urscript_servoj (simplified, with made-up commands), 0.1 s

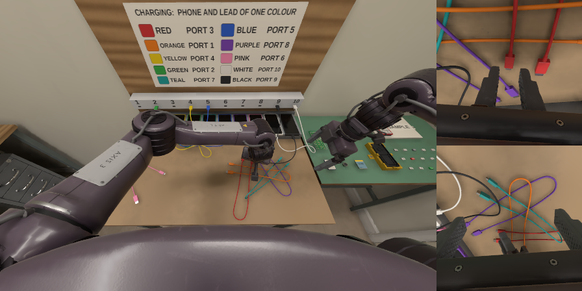R joints 117 83 -116 110 -81 15 35, 410 -360 177, 3 25 -97, -99 12 0, 110. L joints 76 -11 -100 72 -67 -32 152, 466 -167 38, 37 -11 -92, 28 96 0, 24. Torso joints 738. Base. Head 0 55. Camera 127 -4 637, 57 0 -82, 0 -100 0
right: servoj([2.0437, 1.4400, -2.0247, 1.9250, -1.4192, 0.2642, 0.6165])
right: rq_move(0)
left: servoj([1.3260, -0.1833, -1.7501, 1.2566, -1.1775, -0.5527, 2.6558])
left: rq_move(199)
set_torso([0.738])
set_base([0.000, 0.000, 0.0000])
set_head([-0.0015, 0.9607])

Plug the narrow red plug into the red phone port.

left: servoj([1.3012, -0.1859, -1.7729, 1.2363, -1.1402, -0.5605, 2.6259])
